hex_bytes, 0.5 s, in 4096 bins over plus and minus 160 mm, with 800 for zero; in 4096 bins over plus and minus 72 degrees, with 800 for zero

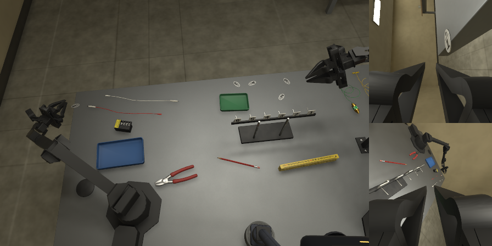R 372 782 590, -91 40 -14, -42 -81 41, 12. L -642 1066 719, 42 8 90, -9 99 -5, 18. Camera 1094, -6 87 48, 100 7 0

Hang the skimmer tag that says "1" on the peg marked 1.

800800800800800800CF58AE8F97E78198467D4BBD
